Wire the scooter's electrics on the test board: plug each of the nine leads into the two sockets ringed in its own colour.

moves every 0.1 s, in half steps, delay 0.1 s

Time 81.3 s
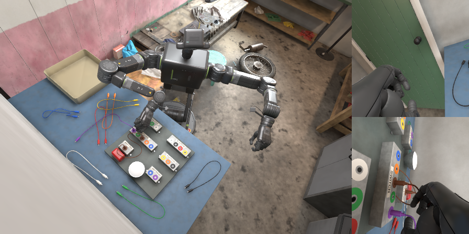C557 R476749386427568490508493401011t517528606i518565608m506544574r490541566l478540559e436698439 L633728351473591467515537592010t517471606i518435608m506457574r490460566l478461560e679720457

R492450500499532482500e517450510
R483456499497532482500e512458513
R474466497497532482500e503466518
R460476492497534480500e494474522
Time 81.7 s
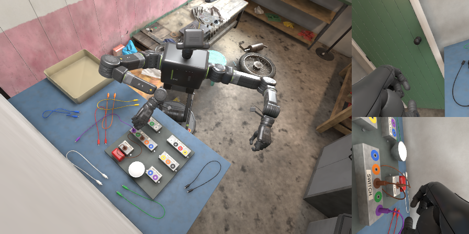C557 R475740386436577506483493402011t517528606i518565608m506544574r490541566l478539560e439689441 L633728351474591467515537592010t517471606i518435608m506457574r490460566l478461560e679720456

R452484493495534481500e490480524
R446492492493532481500e486486525
R444496493491532484500e483496521
R442500491491532484500e478508519
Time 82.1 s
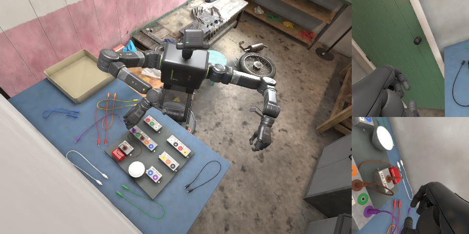C557 R466737384451585517459494409011t517528606i518565608m506544574r490541566l478539560e437684446 L633728351473591467515537592010t517471606i518435608m506457574r490460566l478461560e679720456

R440500492489532484500
R440500494489532484500
R440500494487532485500
R442504493488532487500
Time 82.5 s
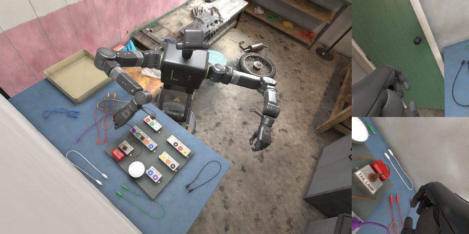C557 R455737382466592521438495422011t517528606i518565608m506544574r490541566l478539560e432687449 L633728351473591468515537592010t517471606i518435608m506457574r490460566l478461560e679720456

R442506493486532487500
R445508495486532487500e485512513
R445510495484532488500
R445514495485532490500
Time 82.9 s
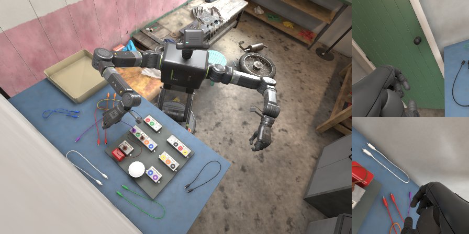C557 R443739380481596519421496439011t517528606i518565608m506544574r490541566l478539560e428691452 L633728351473591467515537592010t517471606i518435608m506457574r490460566l478461560e679720456

R445518497485534490500
R447518496483534490500
R447518496481532493500
R447520496482532495500
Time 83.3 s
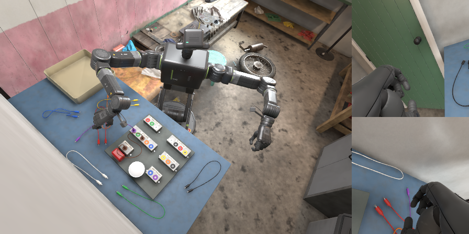C557 R433743378492599510408497461011t517528606i518565608m506544574r490541566l478539560e424695455 L633728351474591468515537592010t517471606i518435608m506457574r490460566l478461560e679720457

R447518496482532495500e491512507
R448520498482532495500
R449518497481532497500
R449520497481532497500
